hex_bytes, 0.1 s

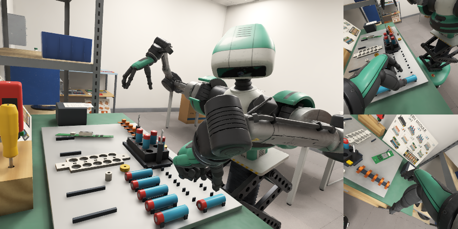R -132 128 971, 1 100 0, -85 0 -53, 96, tips 15 -12 123, 21 106 124, 4 106 125, -13 107 122, -28 104 102. L 109 234 417, 38 89 27, 54 3 -84, 12, tips 15 -27 125, 15 -66 125, 6 -43 74, -10 -41 65, -22 -39 59. Base. Camera 313, 3 24 97, 99 -13 0

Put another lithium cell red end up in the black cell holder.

8008008008008008000008008008008008008008008008008008008008008008007CF805859800800800DF3800800800800800800800800800800800800800800800800800800
